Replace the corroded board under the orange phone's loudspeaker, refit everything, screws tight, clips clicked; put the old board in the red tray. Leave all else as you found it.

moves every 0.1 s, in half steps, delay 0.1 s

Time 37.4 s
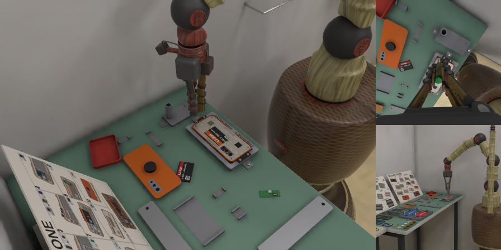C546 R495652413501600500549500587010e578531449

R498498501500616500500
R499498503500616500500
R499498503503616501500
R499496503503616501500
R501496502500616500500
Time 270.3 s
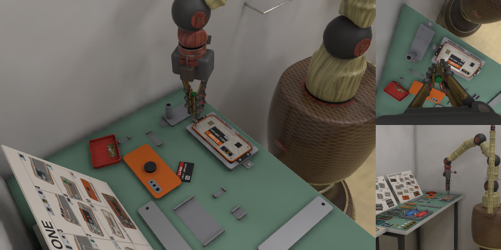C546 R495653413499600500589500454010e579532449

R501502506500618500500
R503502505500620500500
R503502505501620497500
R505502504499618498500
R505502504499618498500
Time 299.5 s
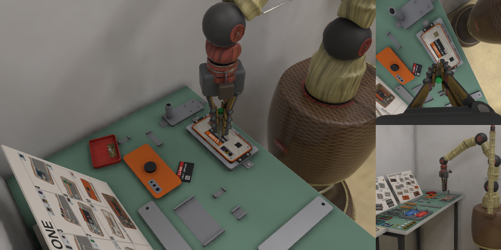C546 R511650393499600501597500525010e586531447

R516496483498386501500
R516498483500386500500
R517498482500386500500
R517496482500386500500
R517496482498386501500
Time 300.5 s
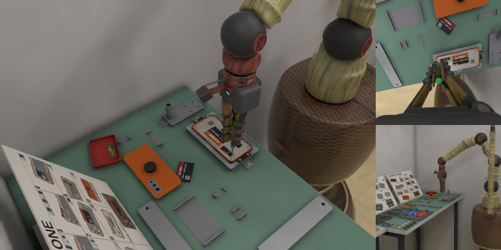C546 R518650383499600500456500590010e588531445

hold
hold
R499496503
hold
R497496504
hold
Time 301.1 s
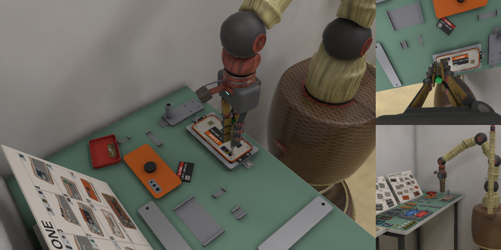C546 R518650383499600500456500590010e587531445

hold
hold
R502502504
R502510504
R500514504
R500514504500508500500
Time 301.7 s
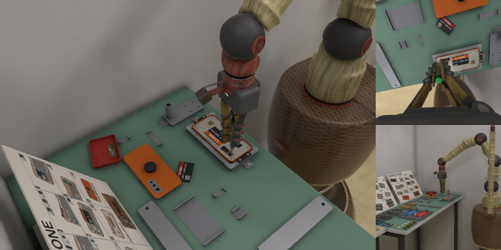C546 R518652384499600500456500590010e587531444

R501508502500548500500
R501502502498594501500
R501502502498616501500
R501502502500620500500
R498502501500620500500
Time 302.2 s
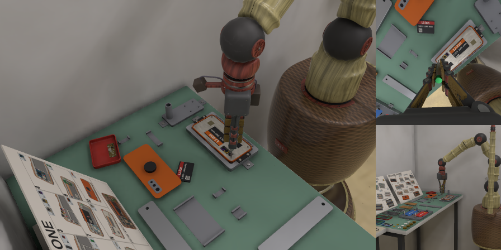C546 R518653384499600500522501598010e586531444

R499502503500620500500
R499502503498620501500
R500502504500620500500
R499502503500620500500
R500502504500620500500
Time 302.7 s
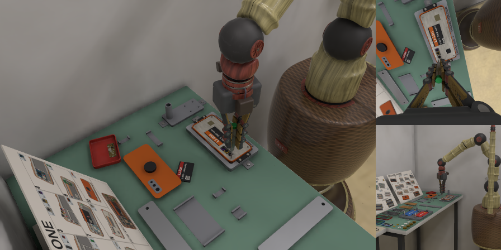C546 R518653384500600500597500524010e586531443

R500502504500620500500
R500502504500620500500
R500502504501620502500
R500502504501622502500
R500502504501622502500
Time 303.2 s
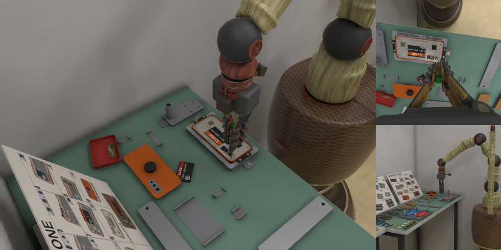C546 R518653384500600500565500424010e586531443

R500502504500620500500
R500502504500620500500
R500502504501620502500
R500502504501620502500
R503502505501620502500
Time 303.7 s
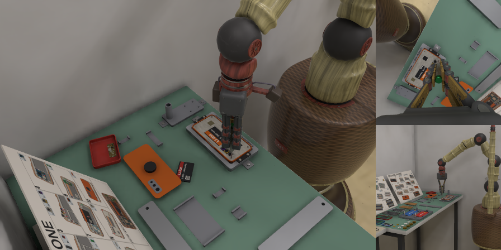C546 R518653384500600499461500408010e586531444

R503502505501620502500
R502502504501620502500
R502502504500620500500
R502502504500620500500
R502502504500620500500
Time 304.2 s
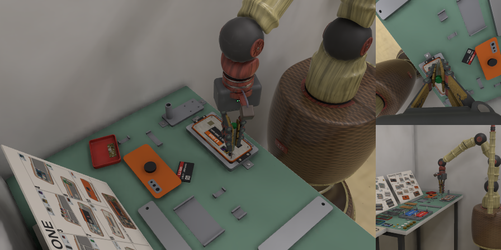C546 R518653384500600499400500494010e586531444

R501502502500612500500
R501502502503570501500
R499502503503526501500
R500502504
R500502504498500501500
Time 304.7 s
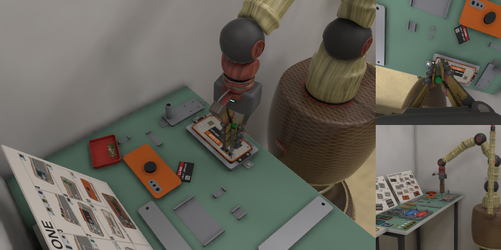C546 R518653384500600500417500555010e586531444

hold
hold
R499494503
R499486503501492502500
R499486503500452500500
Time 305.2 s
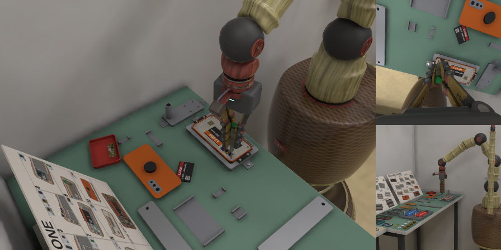C546 R518653384499600499416500555010e586531444

R502490504500408500500
R502496504500388500500
R500496504500384500500
R500498504500384500500
R499496503500384500500
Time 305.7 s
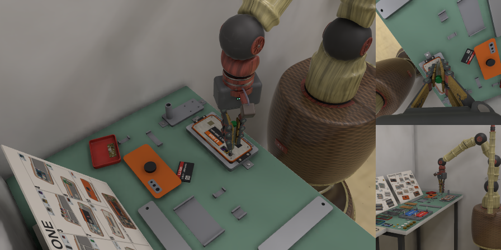C546 R518652384499600500404499470010e587531445

R499496503500384500500
R499496503500384500500
R499498503499384498500
R499498503500384500500
R499498503500384500500
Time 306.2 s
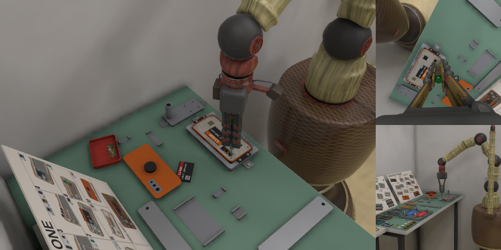C546 R517652384500600499481499402010e587531444

R501496502500384500500
R500496500500382500500
R500496500500382500500
R501498502500384500500
R501496502500384500500
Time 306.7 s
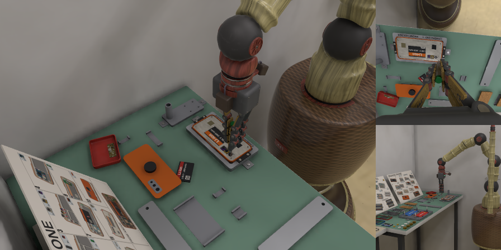C546 R517652384500600500578500437010e586531444

R501496502500384500500
R501496502500384500500
R501498502500384500500
R501498502500382500500
R502496504500382500500
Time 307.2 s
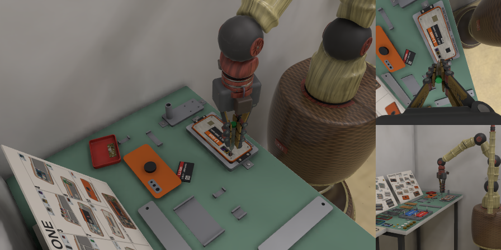C546 R517652383499600500592500539010e586531444

R502498504498392501500
R502504504498432501500
R502510504500482500500
R502506504500544500500
R501502502500592500500
